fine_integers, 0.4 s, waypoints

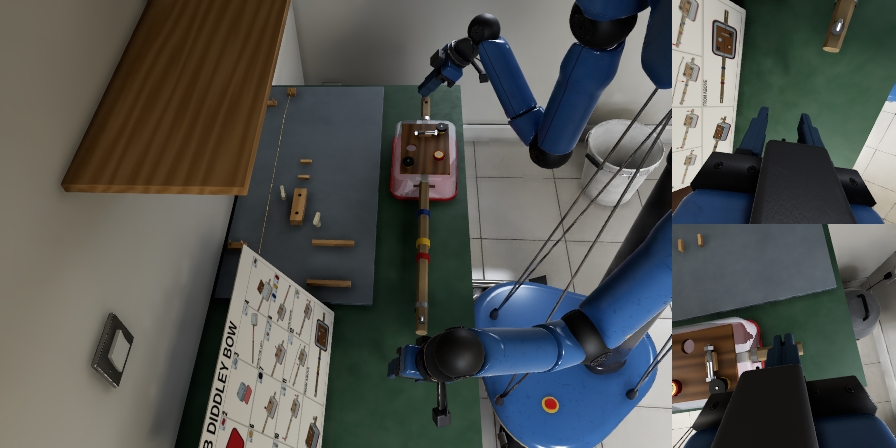R 319 -516 109, 56 -16 -81, -26 -96 1, 4. L 547 233 108, 27 -29 -92, -92 20 -34, 44. Base. Camera 666 637 1142, -4 -60 -80, -98 16 -8
31871,-51641,10918,28852,-3827,9252,383,54693,23289,10816,-18588,24035,-6353,4381,0,0,0

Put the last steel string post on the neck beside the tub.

31296,-51568,10082,28875,-3801,9240,0,54726,23298,10860,-18589,24036,-6354,4381,22,15,2
